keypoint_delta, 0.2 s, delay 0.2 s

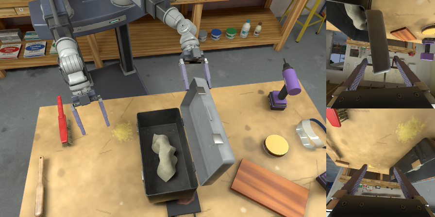R -248 770 452, 26 77 -59, 92 0 40, 80. L 132 676 571, 15 37 -92, 95 21 24, 80. Camera 921, 0 82 57, 100 0 0

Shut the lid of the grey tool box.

R500500500500500500500500500 L479496496503480492496505502
